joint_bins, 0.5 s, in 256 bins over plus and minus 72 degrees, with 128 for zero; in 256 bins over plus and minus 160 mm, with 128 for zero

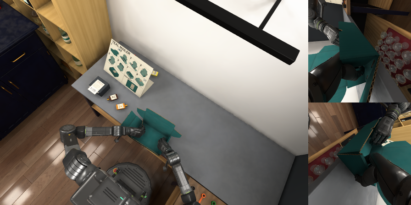R joints 42 34 -65 103 50 -50 -49, 457 -46 29, 54 -3 -84, -11 99 -10, 20, tips 15 33 123, 21 69 125, 4 66 125, -12 63 121, -28 65 109. L joints 18 53 -49 113 33 -25 -47, 441 168 24, 75 4 -66, -6 100 0, 0, tips 15 -40 124, 21 -54 126, 4 -52 124, -12 -49 120, -27 -50 109. Torso joints 333. Base. Camera 147 -43 1374, 36 18 -91, 61 -79 8

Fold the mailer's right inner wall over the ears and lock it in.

128 128 128 128 128 128 128 4 129 135 126 128 124 127 129 125 127 128 126 128 128 126 128 128 128 128 128 128 128 128 0 128 128 128 128 128 128 128 128 128 128 128 128 128 128 128 128 128 128 128
